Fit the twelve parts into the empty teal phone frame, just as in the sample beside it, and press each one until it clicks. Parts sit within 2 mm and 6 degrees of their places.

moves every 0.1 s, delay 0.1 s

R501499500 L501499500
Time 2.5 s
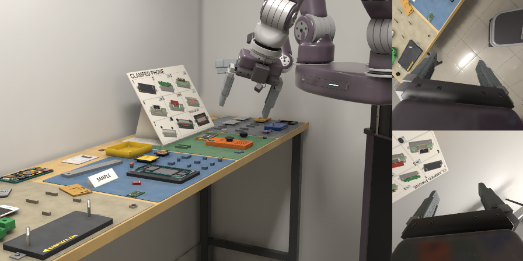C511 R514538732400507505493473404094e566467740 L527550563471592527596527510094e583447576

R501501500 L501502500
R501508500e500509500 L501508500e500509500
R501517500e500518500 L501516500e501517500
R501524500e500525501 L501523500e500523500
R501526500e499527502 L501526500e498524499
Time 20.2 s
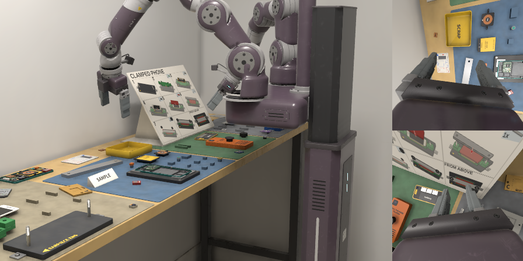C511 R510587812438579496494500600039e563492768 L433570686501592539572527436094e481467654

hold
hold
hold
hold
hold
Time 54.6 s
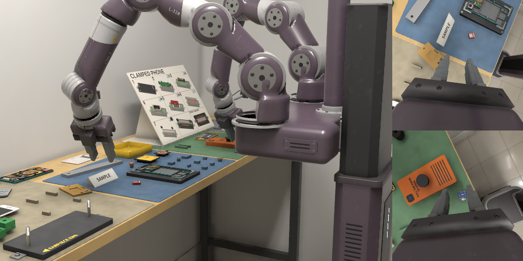C511 R536603719538585537569501427042e531490683 L440587596512584553597500477039e473482562

hold
hold
R501499500500500500500
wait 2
R500500500
L501499501
R501500500
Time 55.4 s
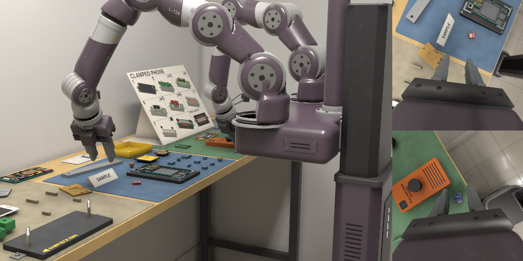C511 R537605718541583537566500425042e530491683 L440587596512584553597500477039e473482562

hold
hold
hold
R498506500500497500500
R496512500500494500492
R496512499
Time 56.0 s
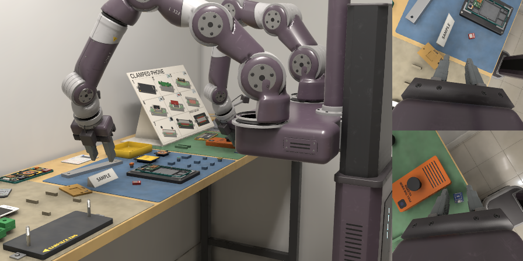C511 R537607718540583538568500427042e530492683 L440587597512584553597500477039e473482563

R499507499
hold
R501500500
hold
hold
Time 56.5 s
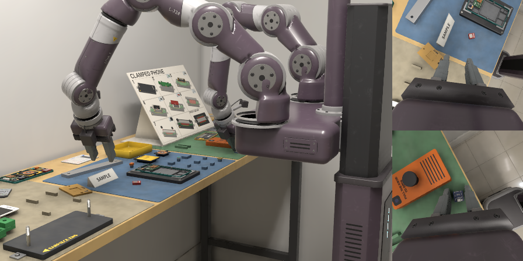C511 R536609718539583539570500429034e529495684 L440587597512584553597500477039e473482563

hold
hold
R501501500
R501502500
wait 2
R501501500499499500486
R501500500
hold
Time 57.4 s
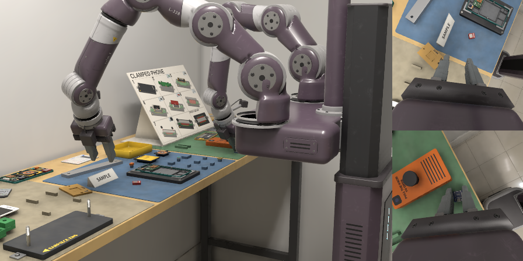C511 R536609718539583539571500429023e528495684 L440587597512584553597500477039e473482563

hold
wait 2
R499491496500498500500
R495482491500494500500
R487477479500486500500
R479477467500479500500
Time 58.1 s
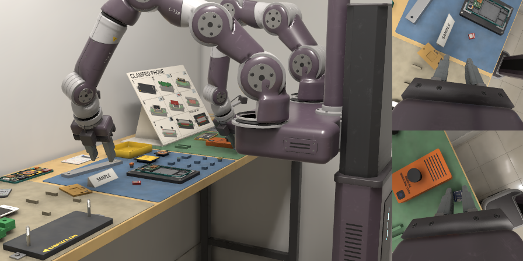C511 R533604714535584543578500437023e529489678 L440587597512584553597500477039e473482563

R473481460500473500500
R471486457500470500500
R471491457499468500500
R471494457499467500500
R471496457499467500500
